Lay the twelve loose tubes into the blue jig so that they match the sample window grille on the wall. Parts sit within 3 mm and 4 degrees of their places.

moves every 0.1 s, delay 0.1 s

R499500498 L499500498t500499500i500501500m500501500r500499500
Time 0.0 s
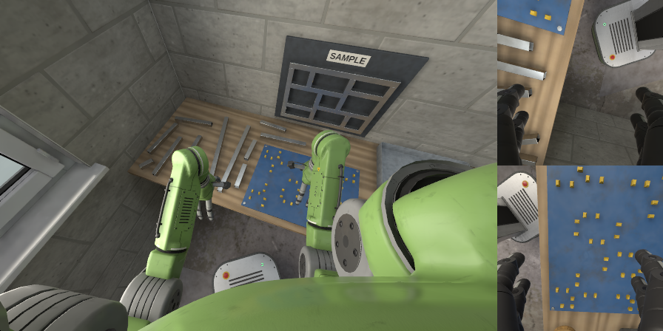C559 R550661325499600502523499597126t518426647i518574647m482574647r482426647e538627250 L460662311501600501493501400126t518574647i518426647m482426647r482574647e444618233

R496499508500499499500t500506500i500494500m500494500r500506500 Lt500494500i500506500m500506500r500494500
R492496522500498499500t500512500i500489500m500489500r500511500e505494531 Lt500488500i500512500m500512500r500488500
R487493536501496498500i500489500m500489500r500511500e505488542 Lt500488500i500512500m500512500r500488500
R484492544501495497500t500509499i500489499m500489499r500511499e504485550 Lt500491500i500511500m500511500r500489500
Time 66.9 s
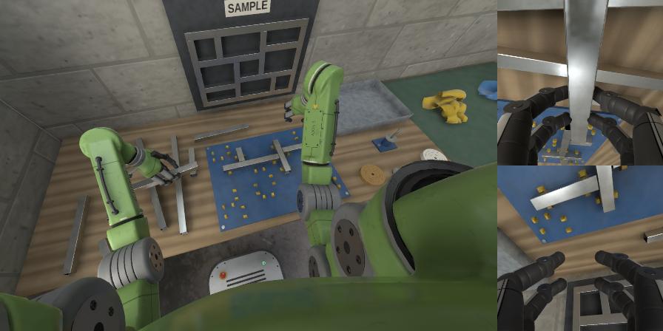C560 R544627382500589545400500500035t518475646i518526646m482525646r482475646e545615285 L430651328534593516459500591019t518517645i518483645m482482645r482517645e441611245

L554503480500511499500e511509500
R500500497 L551504473499509499500e510511494
Re498498515 L548504468499506499500e509511490
L544503462
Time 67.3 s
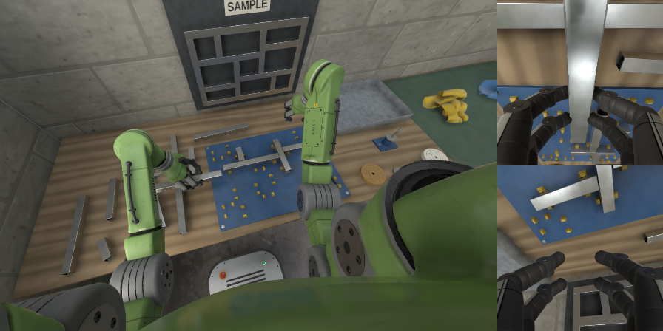C560 R544626382500589545400500500035t518475646i518526646m482525646r482475646e545614286 L452650321536593510474499597019t518517645i518483645m482482645r482517645e447613238

L539504458
L531504460500499500500
L522504465500498500500
L512504477
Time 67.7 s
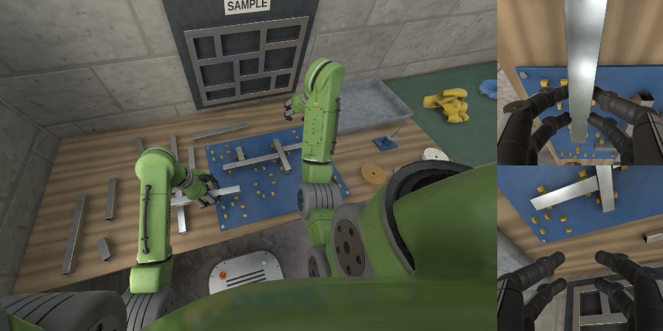C560 R544625382500589545400500500035t518475646i518526646m482525646r482475646e545614286 L469650307536593510476499597019t518517645i518483645m482483645r482517645e450615223

L505503490499500499500
hold
hold
hold
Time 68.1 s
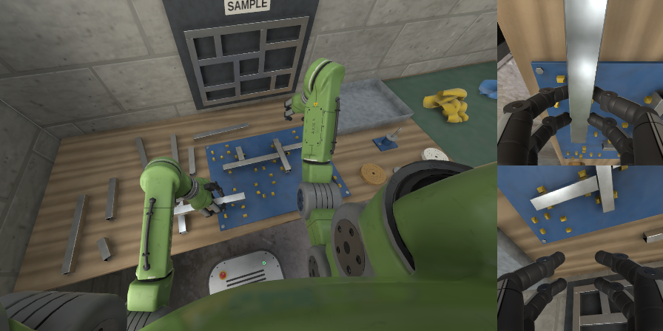C560 R544626382500589545400500500035t518475646i518526646m482525646r482475646e545614286 L472651302536593510475500597019t518517645i518483645m482483645r482517645e450616217

hold
L500502496
R500499496 L499503496
hold
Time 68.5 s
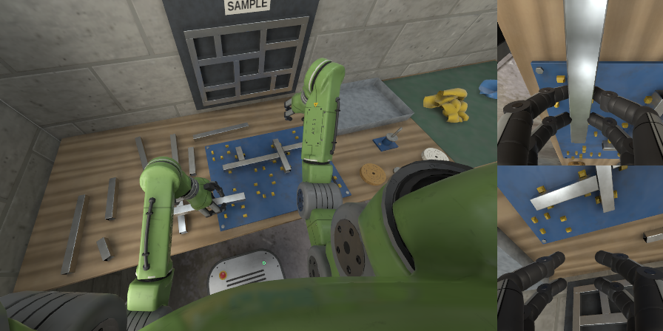C560 R544625382500589545400500500035t518475646i518526646m482525646r482475646e545614286 L472651302536593510475500597019t518517645i518483645m482483645r482517645e450616217

hold
R500501498
hold
B500499500
B501494500
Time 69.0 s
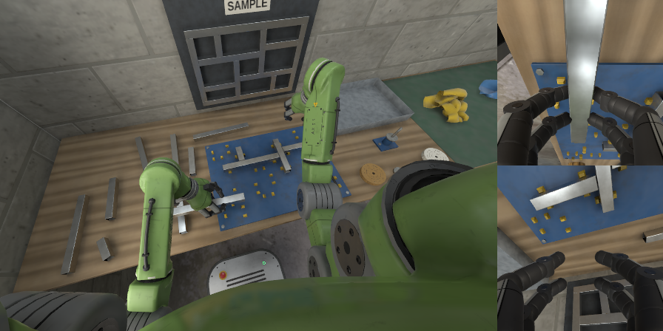C560 R544625382500589545400500500035t518475646i518526646m482525646r482475646e545614286 L472652301536593509475500597019t518517645i518483645m482483645r482517645e450616217

B503485500
B506476500
B508467501
B509459501
